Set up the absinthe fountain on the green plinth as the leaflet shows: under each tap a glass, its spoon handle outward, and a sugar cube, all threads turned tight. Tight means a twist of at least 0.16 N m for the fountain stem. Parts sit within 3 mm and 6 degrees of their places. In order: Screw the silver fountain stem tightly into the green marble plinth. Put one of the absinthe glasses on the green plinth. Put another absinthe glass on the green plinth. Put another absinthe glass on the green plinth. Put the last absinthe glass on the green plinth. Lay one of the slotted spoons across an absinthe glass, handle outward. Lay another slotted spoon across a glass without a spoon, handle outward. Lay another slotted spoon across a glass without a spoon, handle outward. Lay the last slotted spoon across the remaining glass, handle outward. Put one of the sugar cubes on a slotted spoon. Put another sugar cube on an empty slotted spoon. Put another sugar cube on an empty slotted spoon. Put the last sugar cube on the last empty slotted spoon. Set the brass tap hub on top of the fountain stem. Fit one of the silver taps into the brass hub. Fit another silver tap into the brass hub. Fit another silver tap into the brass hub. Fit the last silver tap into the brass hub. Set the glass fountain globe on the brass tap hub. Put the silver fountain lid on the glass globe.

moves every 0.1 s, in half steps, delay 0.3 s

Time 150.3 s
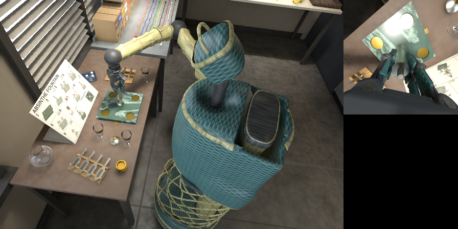C551 R437729475500600500414500449030e523675558

R501500503500600500500
R501500503500602500500e502500501
R501500503500602500500
R503500504499604502500e503498499
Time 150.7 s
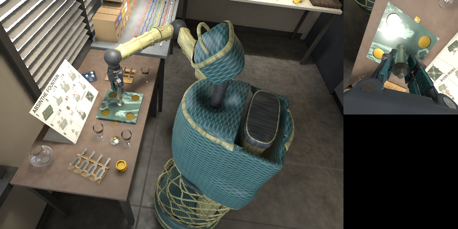C551 R436729475500600501400500506030e523674558

R504500502499604502500
R504500502499604502500
R504500502499602502500e503496499
R504500502500598500500
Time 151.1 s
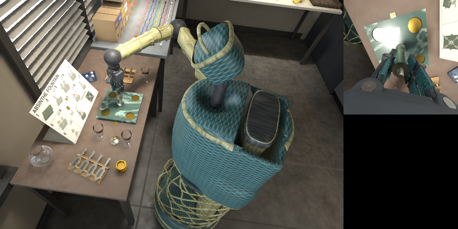C551 R436729475500600500433500574030e523673558

R504500502500574500500
R504500502502548501500e502498501
R504500502502536501500
R504500500500534500500
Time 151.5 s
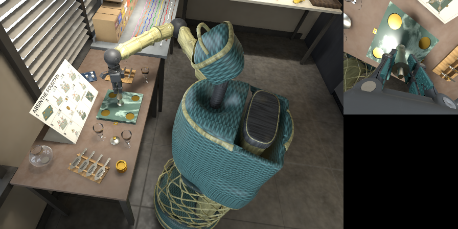C551 R436730475500600500495500600030e523672558

R504500500500534500500
R504500500500538500500e504502502
R504500500500562500500
R504500500500588500500e504498502
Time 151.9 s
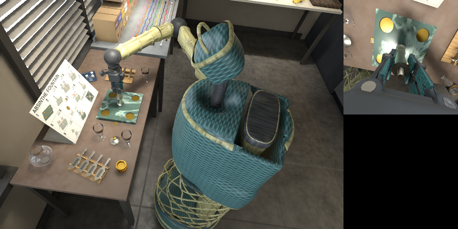C551 R436729475500600500521499598030e523671558

R504500500500598500500
R503500499500602500500e504496502
R503500499502604501500
R503500499502602501500e502494501
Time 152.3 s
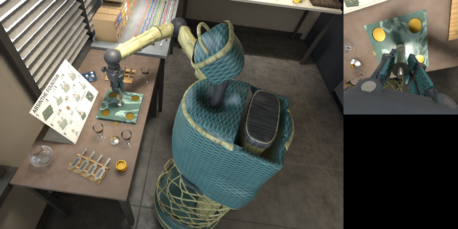C551 R436730476500600500572500569030e523671558

R503500499500602500500
R503500499500598500500
R503500499500580500500e502498501
R501500498500558500500
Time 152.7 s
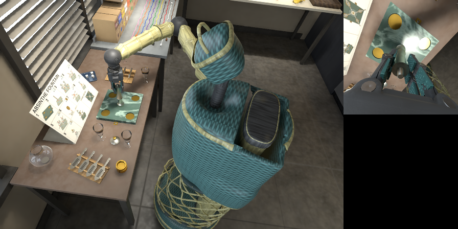C551 R436730476500600501600500499030e524669558

R501500498500532500500
hold
hold
R501500498500500500513
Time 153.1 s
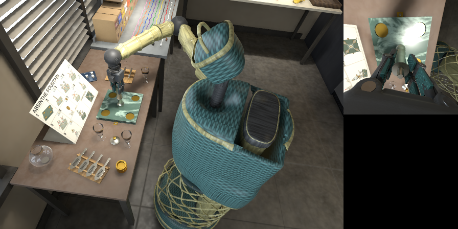C551 R437730476500600500589500455030e524668558

hold
hold
R500498500
hold
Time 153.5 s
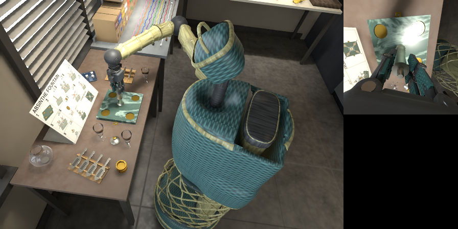C551 R437730475500600500589500455044e524668558

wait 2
R500500500500476500500
R500500500500450500500
R501500498500428500500e498506499
R499500497500410500500
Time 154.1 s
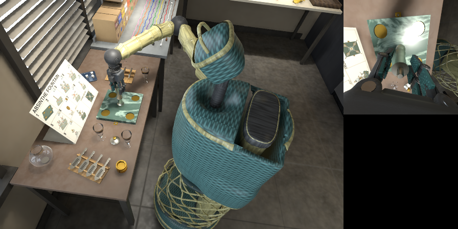C551 R437730476500600500590500457044e524668558

R500500500500402500500e498510499
R500500500500400500500
R501500498500400500500e501512503
R499498497500402500500
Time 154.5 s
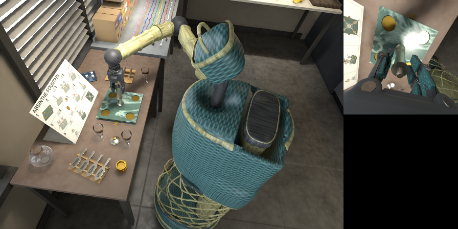C551 R437730476500600500599500514044e524669558

R500500500500400500500
R500500500500400500500e500508500
R501500498500400500500
R501500498500400500500
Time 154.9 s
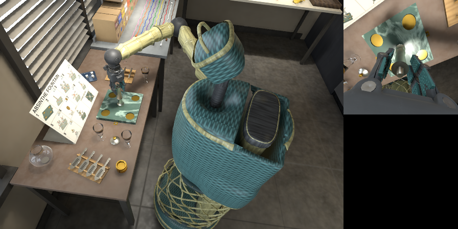C551 R437730476500600500563500577044e524671558

R500498500500400500500e500506500
R500500500500400500500
R500500500500400500500e498508499
R500500500502400501500
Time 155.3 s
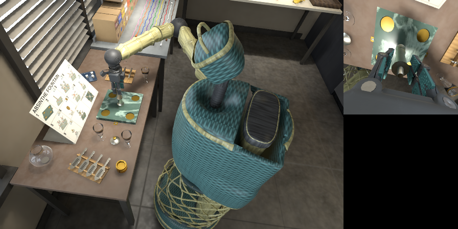C551 R437730476500600500493500600044e524672558

R501500498502400501500e496510498
R499498497501400498500
R498500499501400498500
R498500499500400500500e498506499
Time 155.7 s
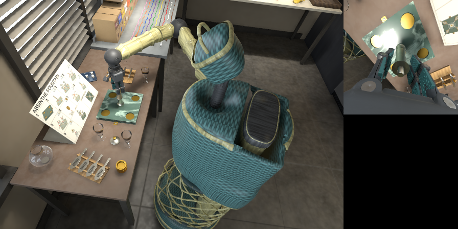C551 R437730476500600501426499568044e524674559

R501500498500402500500
R500500500500402500500
R500500500500400500500e500508500
R501498498500400500500
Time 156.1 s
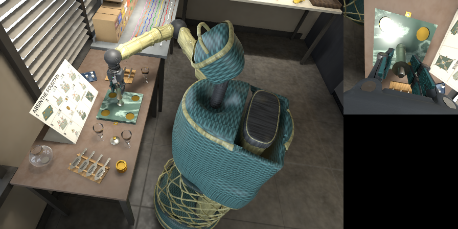C551 R437730475500600501400500499044e523675559

R501500498501400498500
R500500500501400498500e496504498
R500500500500400500500
R500500500500400500500e498508499
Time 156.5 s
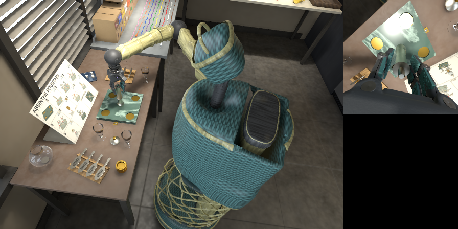C551 R437730476500600500427500431044e523675559

R500498500500400500500
R499500497500400500500e498504499
R499500497500410500500
R501498498500426500500e498506499
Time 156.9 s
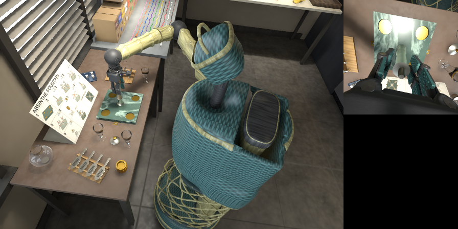C551 R437730476500600500494500400044e523677559

R500498500500450500500
hold
R500500500502496501500
R501500498
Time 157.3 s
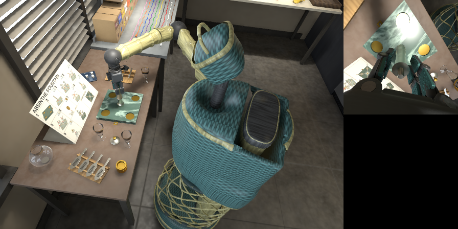C551 R437729476500600500553500415044e523678559

R501500498500500500500
R501500498500500500460
R500500500500500500460
R498500499500500500461
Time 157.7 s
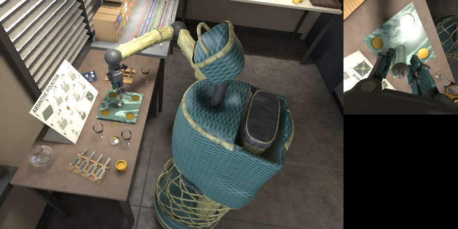C551 R437730476500600501557501418044e523677559

hold
hold
hold
hold
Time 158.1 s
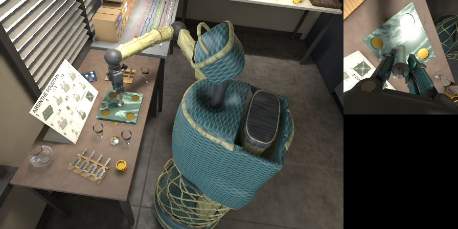C551 R437730476500600501558501418030e523677559

hold
R500498500500522500500
R500498500500546500500
R498498499500572500500e498498499
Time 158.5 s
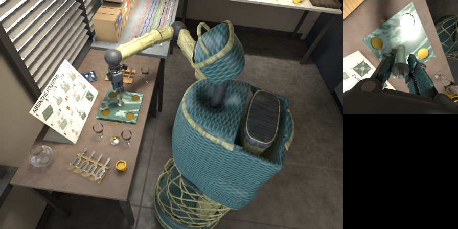C551 R437730476500600501558500418030e523677559

R498498499500592500500
R498498499500602500500e498498499
R498498499500604500500
R499498502499602502500e501498498
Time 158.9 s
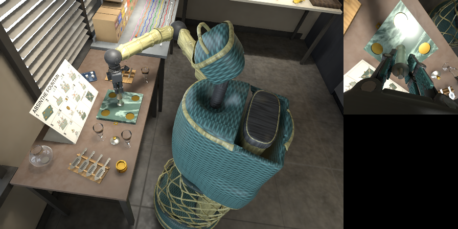C551 R437730475500600501520500402030e523677559

R499498502499602502500
R499498502500604500500e500496500
R499498502500604500500
R499498502499604502500e504496502
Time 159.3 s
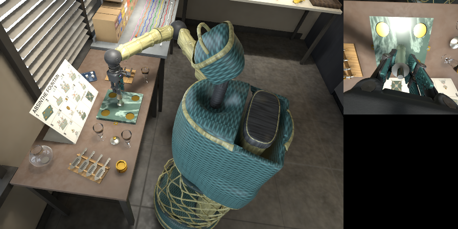C551 R437730475500600501447501415030e523676558

R501498503499598502500
R501498503499574502500
R501498503500550500500
R501498503500538500500e502502501
